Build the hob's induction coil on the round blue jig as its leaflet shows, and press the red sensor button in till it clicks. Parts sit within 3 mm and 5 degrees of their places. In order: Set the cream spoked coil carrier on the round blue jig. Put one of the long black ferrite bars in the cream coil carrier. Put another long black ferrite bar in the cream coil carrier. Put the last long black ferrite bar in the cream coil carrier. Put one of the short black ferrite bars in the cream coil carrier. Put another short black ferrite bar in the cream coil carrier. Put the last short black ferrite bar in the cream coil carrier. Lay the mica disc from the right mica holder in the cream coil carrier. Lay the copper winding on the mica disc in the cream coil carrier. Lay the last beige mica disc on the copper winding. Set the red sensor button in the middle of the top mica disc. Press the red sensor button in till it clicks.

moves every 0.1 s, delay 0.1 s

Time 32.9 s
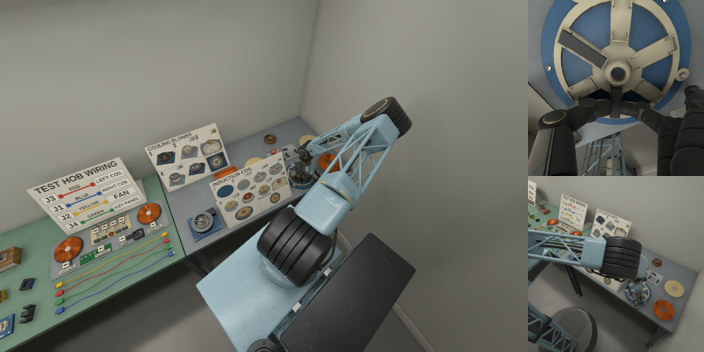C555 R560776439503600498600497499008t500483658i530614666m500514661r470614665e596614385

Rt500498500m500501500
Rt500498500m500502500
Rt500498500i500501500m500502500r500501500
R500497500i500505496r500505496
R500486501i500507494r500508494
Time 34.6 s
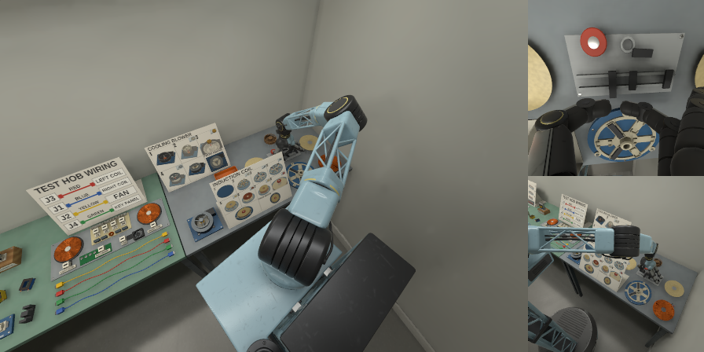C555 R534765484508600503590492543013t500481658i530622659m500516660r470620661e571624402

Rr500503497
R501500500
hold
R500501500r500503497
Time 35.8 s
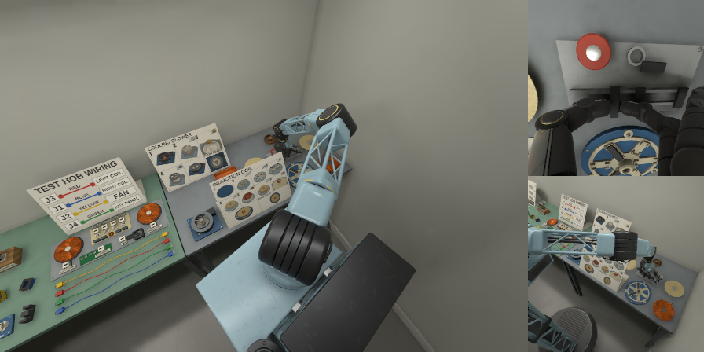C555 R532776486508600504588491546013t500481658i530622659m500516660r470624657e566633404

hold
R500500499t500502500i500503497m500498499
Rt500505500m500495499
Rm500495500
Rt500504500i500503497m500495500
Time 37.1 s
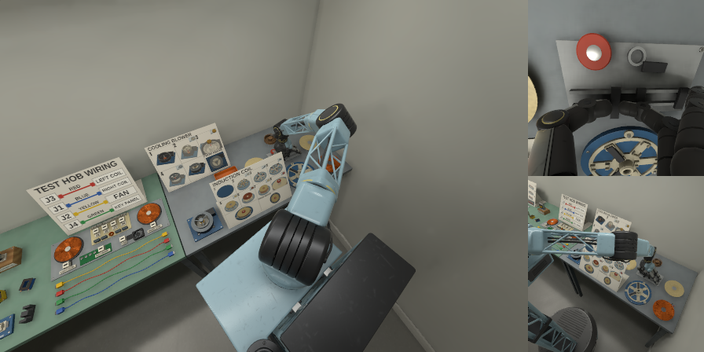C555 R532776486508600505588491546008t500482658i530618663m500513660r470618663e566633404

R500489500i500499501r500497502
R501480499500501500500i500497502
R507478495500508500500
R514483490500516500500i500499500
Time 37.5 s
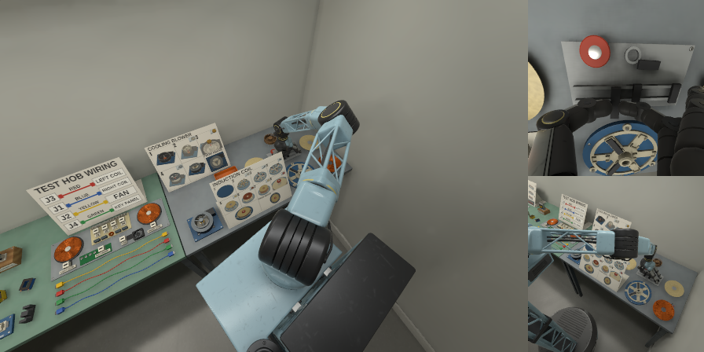C555 R533771486508600505589490545008t500482658i530616664m500513660r470614665e567630404

R521491486499523500500i500498501
R524498483499527500500
R525501482500528500500
R525500482500529500500
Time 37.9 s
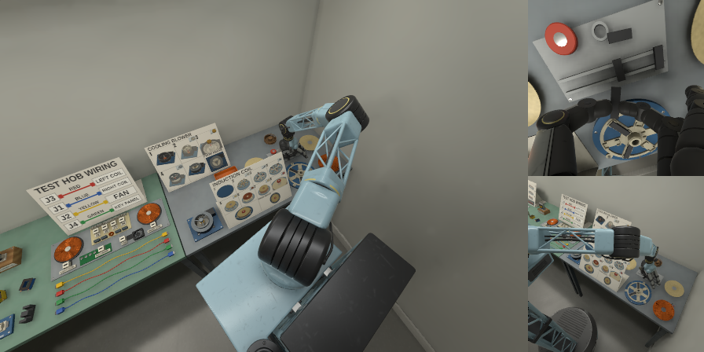C555 R542768479509600501599490511008t500482658i530614665m500513660r470614665e573623402

R525500482499529500500
R526500482499528500500
R526500482499528500500
R525500482499528500500
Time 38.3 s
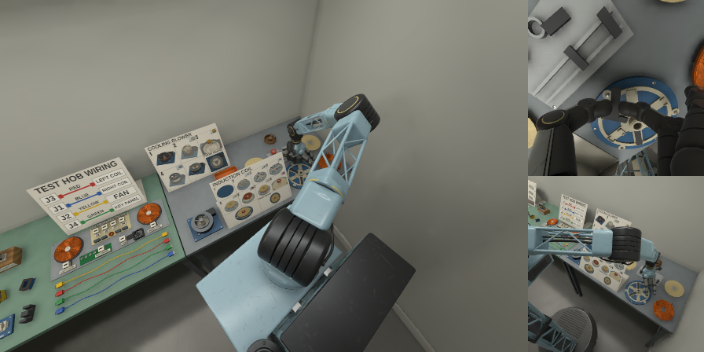C555 R553768471509600497595491469008t500482658i530614665m500513660r470614666e579620398

R525501482499528500500
R525501482500528500500
R526500482500528500500
R524500482499527500500
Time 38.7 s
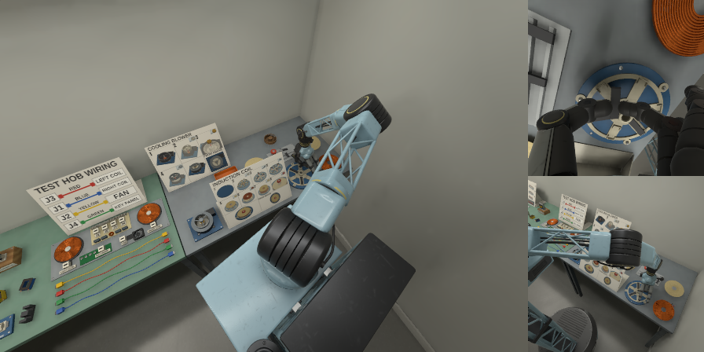C555 R564768463506600494573491432008t500482658i530614665m500513660r470614666e585617394

R520500486499523500500
R515500490500517500500
R508500494500509500500
hold
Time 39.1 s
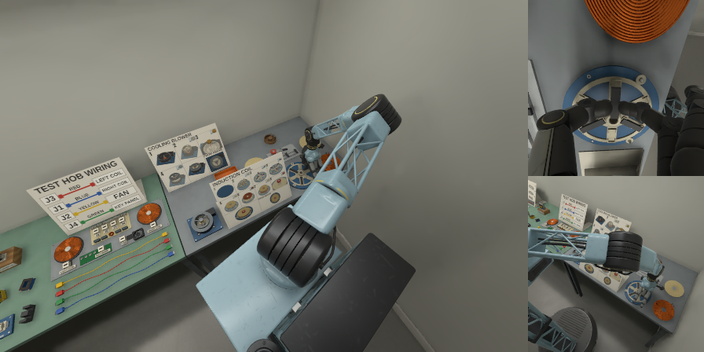C555 R571769458503600492549491413008t500482658i530614665m500513660r470614666e591614390

hold
hold
hold
R500508500500500499500
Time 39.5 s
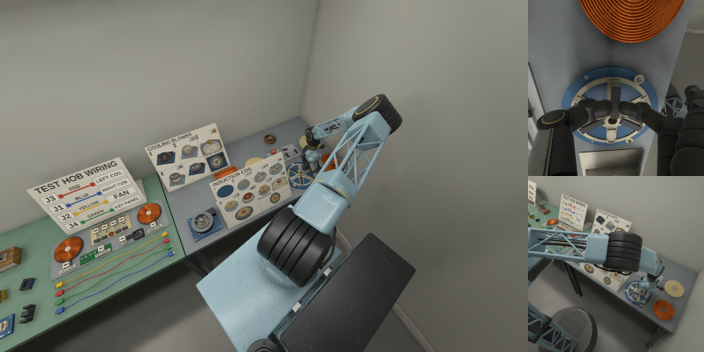C555 R571769458503600492548491413008t500482658i530614665m500513660r470614666e591614390

R499517501500500498500
R499517501
R500510500
R501504500
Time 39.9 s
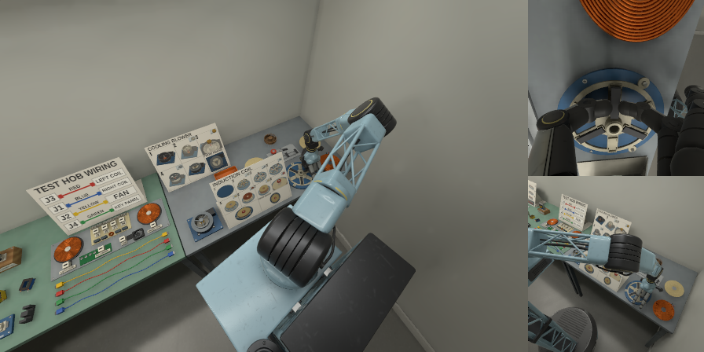C555 R571774458505600491548490413008t500482658i530614665m500513660r470614666e589618391

R501502500
R500501501
R499501500
R498500499
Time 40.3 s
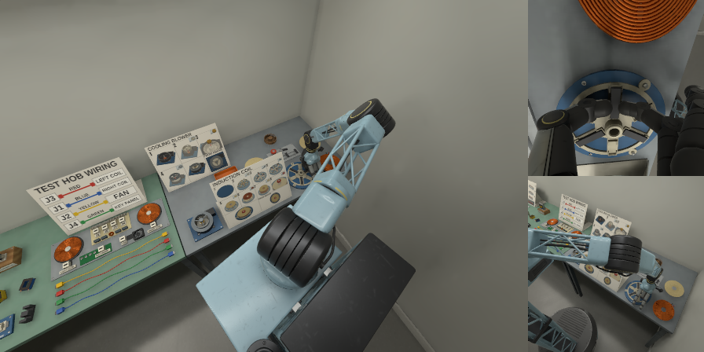C555 R572775458505600492548490413008t500482658i530614665m500513660r470614666e589620392

R498501498
R500501499
R501501499
R502500500
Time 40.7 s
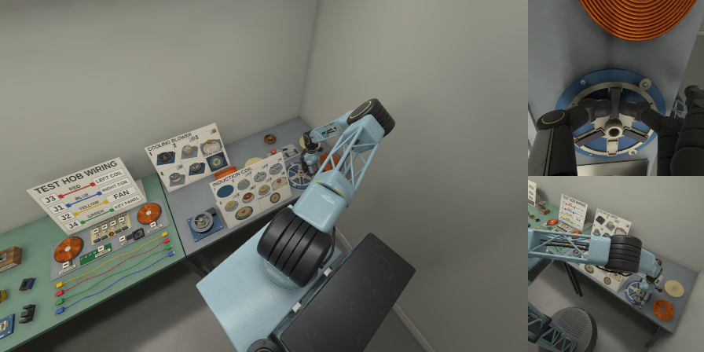C555 R571776458505600492548490413008t500482658i530614665m500513660r470614666e589620392

R501500501
R500501501
R499501501t500502500m500498499
R499501500t500501500m500499500
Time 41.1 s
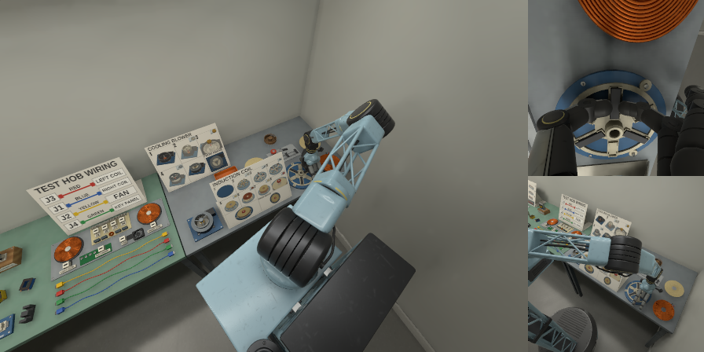C555 R571776458505600492548490413008t500482658i530614665m500514660r470614666e589620392

R499501499t500499500m500500499
Rm500501500
Rt500498500
Rt500498500m500502500
Ri500503498m500502500r500503498
R500498500i500507495m500502500r500507495
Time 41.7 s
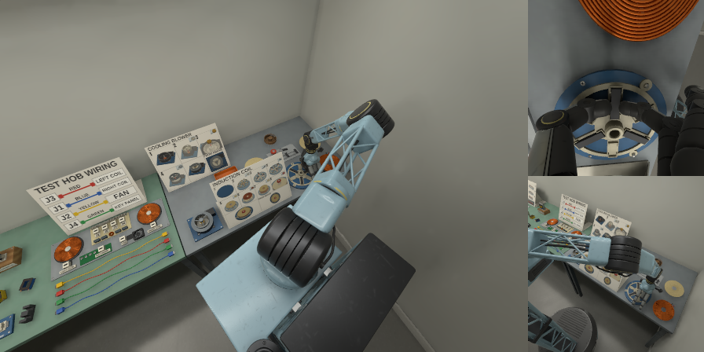C555 R571776458505600492548490413010t500481658i530614665m500515660r470614666e589621392

R500487500500499500500i500508494r500508494
R498476502500497500500i500507494r500507494
R492474509500489500500t500501500i500505496r500505496
R485481516500480501500
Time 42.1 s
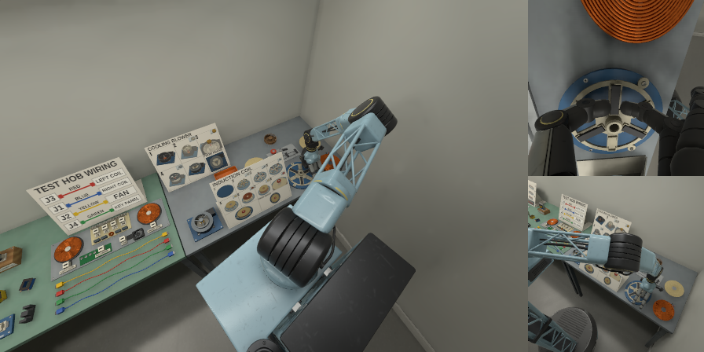C555 R571771458505600492550490414013t500481658i530621660m500516660r470621660e589616391

R480490522499473501500
R479496524500469501500
R476499524500467501500
R477499524500467501500
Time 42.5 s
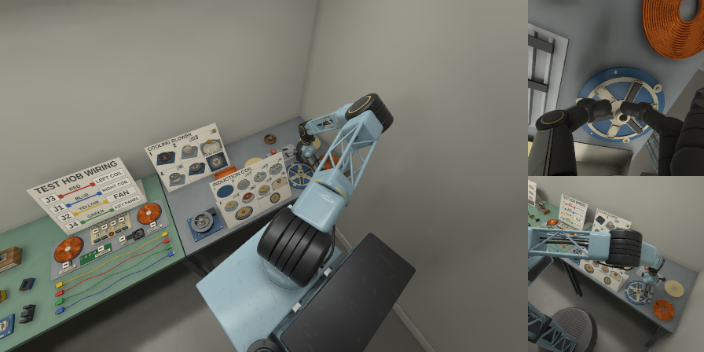C555 R563766467507600494578491438012t500481658i530625657m500516660r470624657e586617394

R477499525501467501500r500500499
R477499525501468501500
R477499525501468501500r500501499
R476499525501467501500r500505496
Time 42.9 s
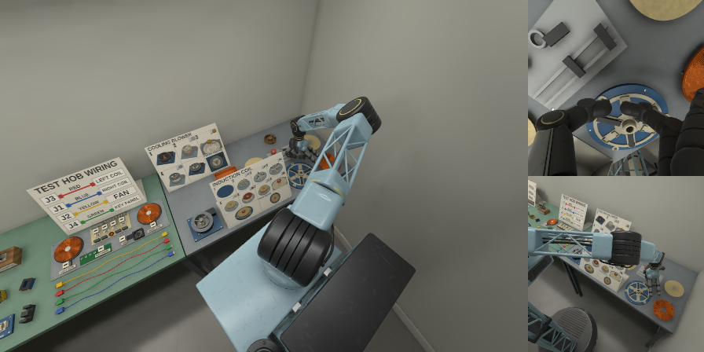C555 R554765478508600497598492483012t500481658i530624657m500517660r470622660e580622398

R478500524501467501500r500505496
R479498524501469501500r500503497
R483499519501475500500
R487499514501482500500
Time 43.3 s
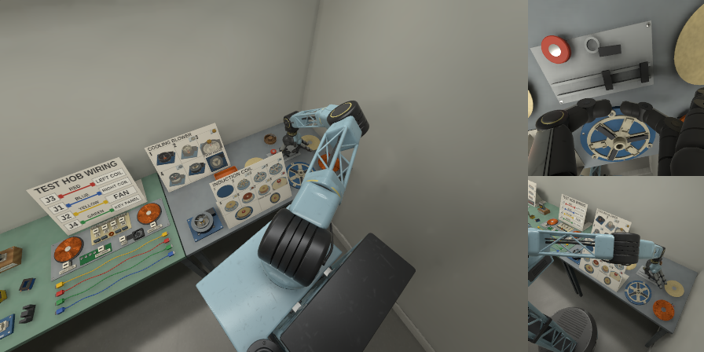C555 R544765488507600501595493531012t500481658i530624657m500516660r470625657e574629401

R492500507501490500500r500503497
hold
hold
hold
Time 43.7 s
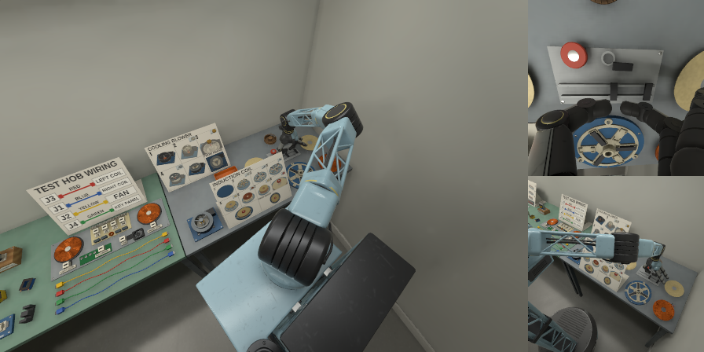C555 R540765493507600503588492547012t500481658i530624657m500516660r470622659e571631402

R500510500
R500519500r500503497
R499523500
R500518501500500500500
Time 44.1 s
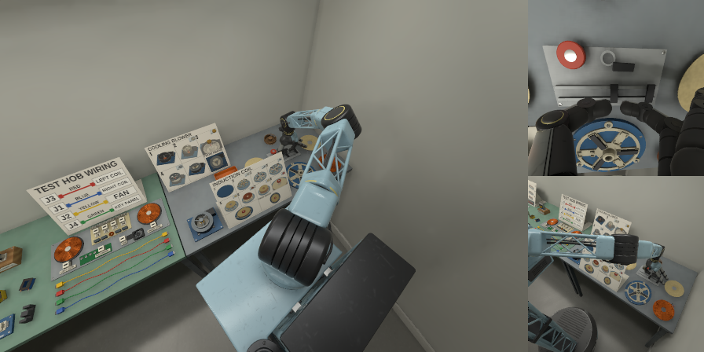C555 R541769492506600503588493546012t500481658i530624657m500516660r470623659e570634402

R500514500
R500510500
R499506499
hold
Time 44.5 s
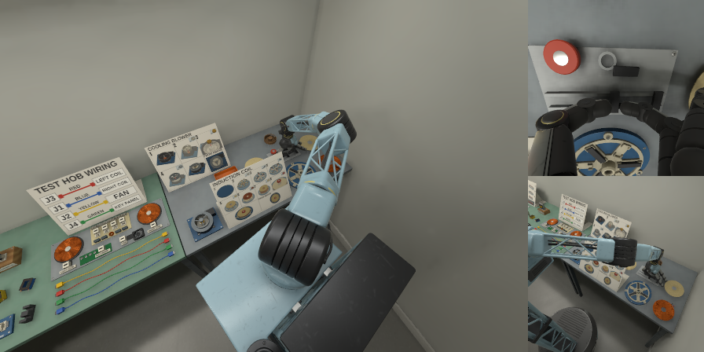C555 R540776493506600503588493547012t500481658i530624657m500516660r470622659e568639403

R501499500
Rt500502500m500498500r500502498
Rt500505500m500495500
hold
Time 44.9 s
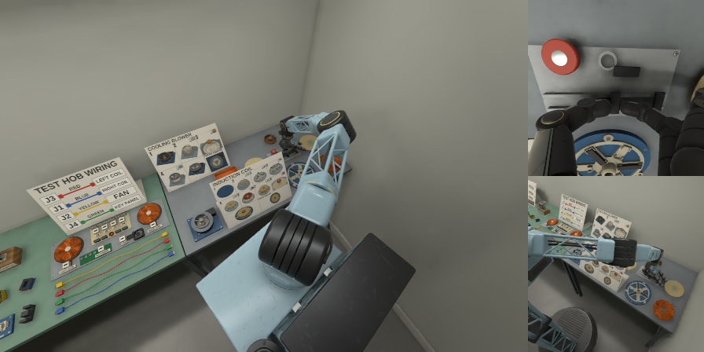C555 R541776493506600503588493546011t500482658i530624657m500516660r470622659e568640403

Rt500504500m500495500r500503497
Rt500500499m500497498r500503497
Ri500497502r500501499
Ri500496503r500499500
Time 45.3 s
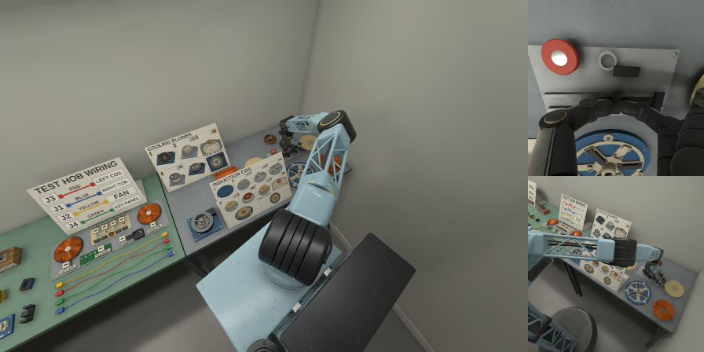C555 R541776493506600503588493546007t500484658i530624657m500514661r470621661e568640403

Rt500501499i500496503r500499501
Ri500493505
hold
hold
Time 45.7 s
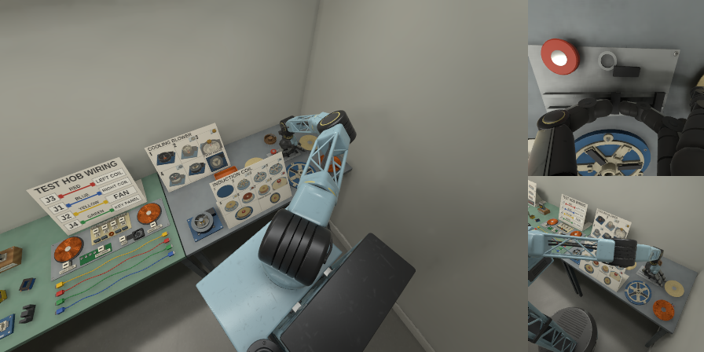C555 R541776493506600503588493546008t500483658i530618662m500514660r470618663e568640403

R500490500
R501481499500501500500i500498502r500499500
R507478491500505500500
R515483480500511501500
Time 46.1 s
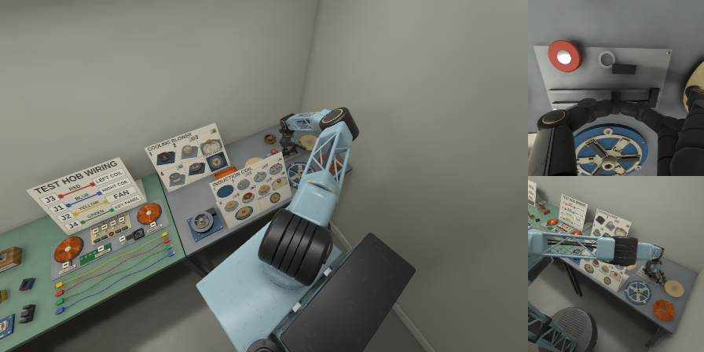C555 R541771492507600503589493545008t500483658i530614665m500514660r470618663e569636403

R524490470500518501500r500496503
R531498462499522500500
R531502461499522500500
R528502464499520500500
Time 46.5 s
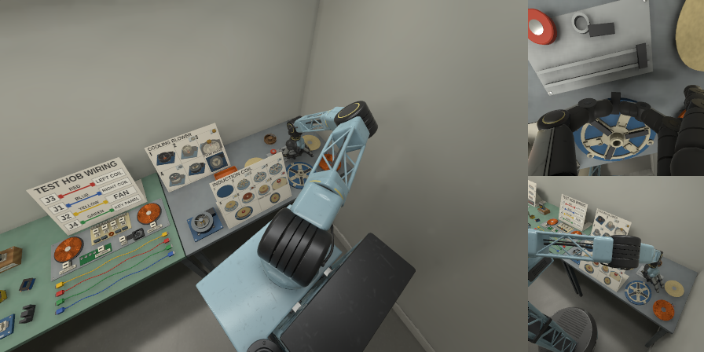C555 R552768479507600502598493520008t500483658i530613666m500514660r470614665e580626398

R522501472499516501500
R515501480499511501500
R508500490499506500500
hold
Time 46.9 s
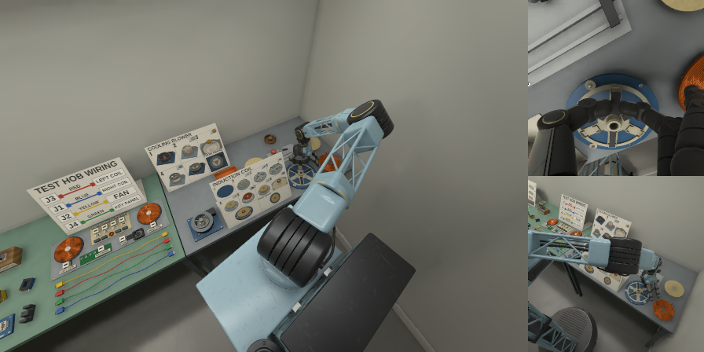C555 R560769468506600500600494499008t500483658i530613666m500514660r470613666e589621392

hold
hold
R500508499499499499500
R499516498499499498500
